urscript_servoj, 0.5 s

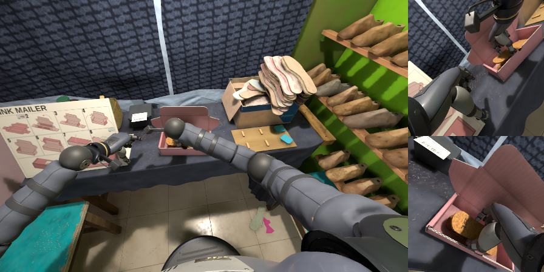R joints 47 5 -60 81 8 -87 66, 591 18 803, -1 0 -100, 98 -17 -1, 33, tips 15 13 124, 15 77 125, 7 45 63, -10 42 56, -22 41 51. L joints 22 53 -34 113 45 -45 14, 540 211 847, 23 -14 -96, -84 46 -27, 61, tips 15 5 124, 15 -99 126, 6 -44 75, -10 -40 66, -21 -39 59. Torso joints 669. Base. Head -10 50. Camera 126 -13 1376, 63 -11 -77, -17 -98 0
servoj([0.8141, 0.0807, -1.0433, 1.4118, 0.1440, -1.5249, 1.1514]) # right
rq_move(168) # right
set_thumb([0.015, 0.013, 0.124]) # right
set_index([0.015, 0.077, 0.125]) # right
set_middle([0.007, 0.045, 0.063]) # right
set_ring([-0.010, 0.042, 0.056]) # right
set_little([-0.022, 0.041, 0.051]) # right
servoj([0.3753, 0.9172, -0.5916, 1.9704, 0.7809, -0.7866, 0.2415]) # left
rq_move(92) # left
set_thumb([0.015, 0.005, 0.124]) # left
set_index([0.015, -0.099, 0.126]) # left
set_middle([0.006, -0.044, 0.075]) # left
set_ring([-0.010, -0.040, 0.066]) # left
set_little([-0.021, -0.039, 0.059]) # left
set_torso([0.669])
set_base([0.000, 0.000, 0.0000])
set_head([-0.1757, 0.8717])

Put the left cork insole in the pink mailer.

servoj([0.7885, 0.0787, -1.0540, 1.3696, 0.1210, -1.4679, 1.1623]) # right
rq_move(209) # right
set_thumb([0.016, 0.022, 0.123]) # right
set_index([0.016, 0.068, 0.124]) # right
set_ring([-0.011, 0.042, 0.056]) # right
set_little([-0.021, 0.041, 0.051]) # right
servoj([0.3749, 0.9176, -0.5916, 1.9701, 0.7815, -0.7857, 0.2411]) # left
rq_move(93) # left
set_little([-0.021, -0.039, 0.060]) # left
set_base([0.000, 0.000, -0.0001])
